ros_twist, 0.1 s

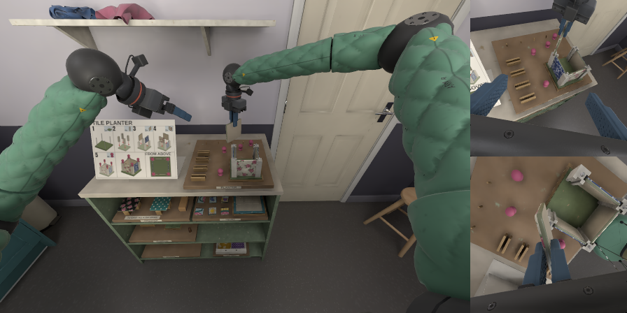R 857 -149 266, 0 0 -100, -82 -57 0, 8. L 676 77 411, 53 -53 -66, -69 -72 2, 110. Base. Camera 151 -16 622, 78 -15 -61, -19 -98 0

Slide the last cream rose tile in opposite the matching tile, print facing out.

right_twist: {linear: {x: -0.022, y: -0.090, z: 0.006}, angular: {x: 0.00, y: 0.00, z: -1.34}}
right_gripper: {position: 0.000}
left_twist: {linear: {x: 0.000, y: 0.000, z: 0.000}, angular: {x: 0.00, y: 0.00, z: 0.00}}
left_gripper: {position: 0.110}
cmd_vel: {linear: {x: 0.000, y: 0.000}, angular: {z: 0.00}}
